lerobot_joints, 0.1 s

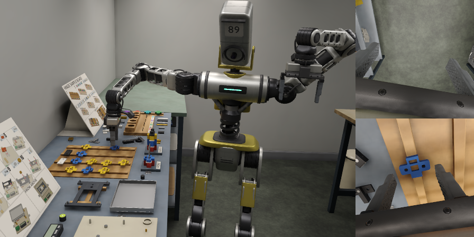R joints 84 123 -100 119 -95 75 -107, 181 -522 47, 0 0 -100, 98 22 0, 64. L joints -10 136 38 111 -40 91 -138, 326 238 351, 0 0 -100, 0 100 0, 110. Torso joints 430. Base. Camera 1494 40 595, -94 -19 -29, -21 98 4
{"right_j1.pos": 83.9, "right_j2.pos": 123.2, "right_j3.pos": -100.1, "right_j4.pos": 118.9, "right_j5.pos": -94.7, "right_j6.pos": 74.9, "right_j7.pos": -106.6, "right_grip.pos": 58, "left_j1.pos": -9.5, "left_j2.pos": 136.1, "left_j3.pos": 38.5, "left_j4.pos": 110.6, "left_j5.pos": -39.7, "left_j6.pos": 91.5, "left_j7.pos": -138.4, "left_grip.pos": 100, "t1.pos": 429.8, "forward.pos": 0.0, "left.pos": 0.0, "turn_left.pos": 0.0}

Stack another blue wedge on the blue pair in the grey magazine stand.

{"right_j1.pos": 83.2, "right_j2.pos": 122.1, "right_j3.pos": -103.4, "right_j4.pos": 118.3, "right_j5.pos": -96.3, "right_j6.pos": 71.3, "right_j7.pos": -105.8, "right_grip.pos": 58, "left_j1.pos": -9.5, "left_j2.pos": 136.2, "left_j3.pos": 38.5, "left_j4.pos": 110.6, "left_j5.pos": -39.7, "left_j6.pos": 91.5, "left_j7.pos": -138.4, "left_grip.pos": 100, "t1.pos": 429.8, "forward.pos": 0.0, "left.pos": 0.0, "turn_left.pos": 0.0}
